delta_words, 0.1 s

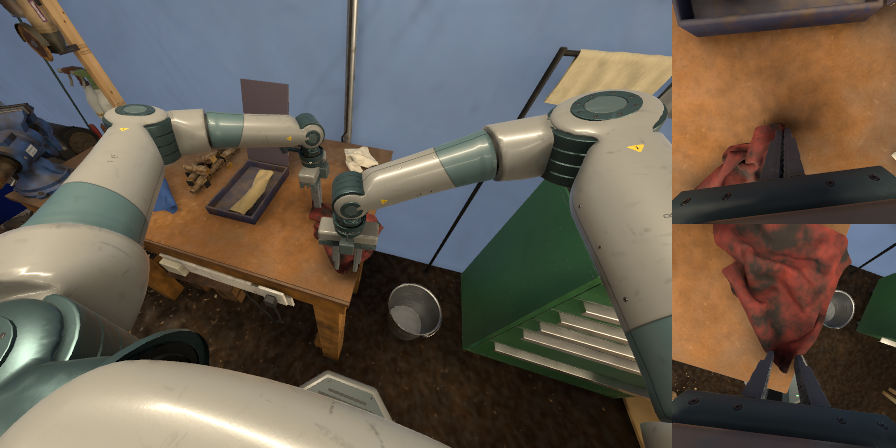R 28 557 318, 0 100 0, 99 0 -14, 38. L -61 565 562, 4 100 -1, 23 0 97, 2. Base. Head 18 50. Camera 644, 0 77 64, 100 0 0

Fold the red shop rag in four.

R right 3 up 6 away 1 tipaway 0 L left 6 up 1 away 1 cw 1 close 2 B500500500
